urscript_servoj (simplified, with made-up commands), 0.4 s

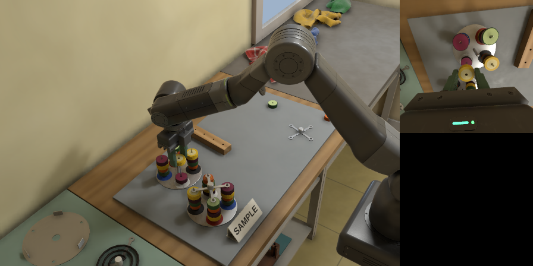R joints -23 53 61 0 66 23, 662 184 118, 0 0 -100, 0 -100 0, 39. Torso joints 449. Base. Camera -3 862 983, 50 -59 -63, -79 -60 -6
servoj([-0.4002, 0.9259, 1.0560, -0.0014, 1.1556, 0.4007])
rq_move(165)
set_torso([0.449])
set_base([0.000, 0.000, 0.0000])

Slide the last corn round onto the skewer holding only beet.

servoj([-0.4002, 0.9358, 1.0584, -0.0024, 1.1445, 0.4013])
rq_move(149)
set_base([0.000, 0.000, 0.0001])
